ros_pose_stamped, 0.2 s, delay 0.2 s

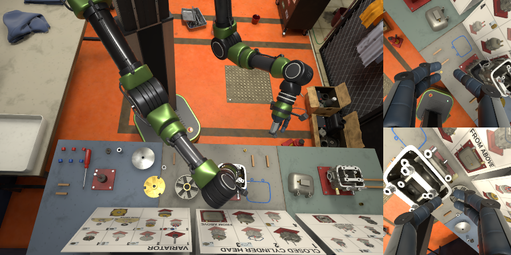R 682 -60 254, -1 0 -100, 42 -91 0, 20, tips 0 -18 145, 12 19 147, -12 19 147. L 625 228 313, 37 1 -93, 32 -94 12, 21, tips 0 20 146, 12 -18 146, -12 -18 146. Base. Camera 740 -253 1080, -34 23 -91, 48 88 4
right_pose: {position: {x: 0.6822, y: -0.0604, z: 0.2542}, orientation: {x: -0.976, y: -0.216, z: 0.004, w: 0.000}}
right_gripper: {position: 0.0204}
right_thumb: {thumb_x: 0.0000, thumb_y: -0.0182, thumb_z: 0.1452}
right_index: {index_x: 0.0115, index_y: 0.0195, index_z: 0.1467}
right_middle: {middle_x: -0.0115, middle_y: 0.0190, middle_z: 0.1468}
left_pose: {position: {x: 0.6253, y: 0.2281, z: 0.3133}, orientation: {x: 0.967, y: 0.170, z: 0.185, w: 0.029}}
left_gripper: {position: 0.0210}
left_thumb: {thumb_x: 0.0000, thumb_y: 0.0198, thumb_z: 0.1456}
left_index: {index_x: 0.0115, index_y: -0.0185, index_z: 0.1463}
left_middle: {middle_x: -0.0115, middle_y: -0.0180, middle_z: 0.1463}
base: {forward: 0.0000, left: 0.0000, turn_left: 0.000}

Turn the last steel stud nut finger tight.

right_pose: {position: {x: 0.6805, y: -0.0534, z: 0.2532}, orientation: {x: -0.976, y: -0.217, z: 0.003, w: 0.000}}
right_gripper: {position: 0.0291}
right_thumb: {thumb_x: 0.0000, thumb_y: -0.0272, thumb_z: 0.1471}
right_index: {index_x: 0.0115, index_y: 0.0200, index_z: 0.1471}
right_middle: {middle_x: -0.0115, middle_y: 0.0194, middle_z: 0.1469}
left_pose: {position: {x: 0.6263, y: 0.2294, z: 0.3126}, orientation: {x: 0.967, y: 0.171, z: 0.185, w: 0.030}}
left_thumb: {thumb_x: 0.0000, thumb_y: 0.0192, thumb_z: 0.1449}
left_middle: {middle_x: -0.0115, middle_y: -0.0181, middle_z: 0.1469}
